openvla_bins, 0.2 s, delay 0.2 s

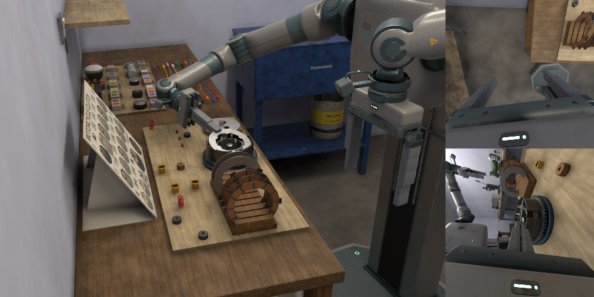R -21 -57 1526, 68 55 -49, -17 77 62, 2. L 284 58 895, 2 89 46, -41 -42 81, 128. Base. Camera 1552, -2 -89 -46

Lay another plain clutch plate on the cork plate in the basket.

128 128 128 128 128 128 33 128 128 128 128 128 128 255 128 128 128
